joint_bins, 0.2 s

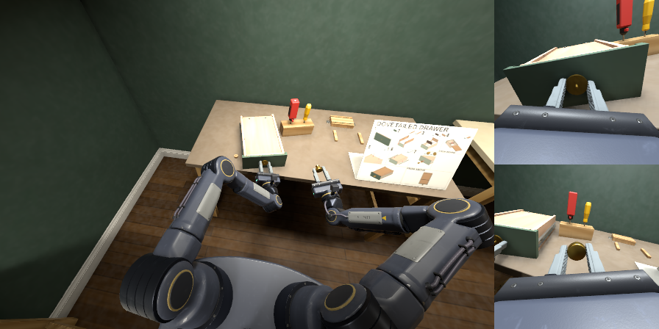R joints 43 69 23 107 133 66 -44, 598 -225 918, 97 25 0, 24 -94 26, 30. L joints -2 99 21 74 10 -93 123, 650 24 847, 97 25 0, 24 -93 -26, 36. Torso joints 574. Base. Camera 49 11 1582, 62 11 -78, 17 -99 0

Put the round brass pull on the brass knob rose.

128 128 128 128 128 128 128 0 128 128 128 128 128 128 128 118 128 128 128 128
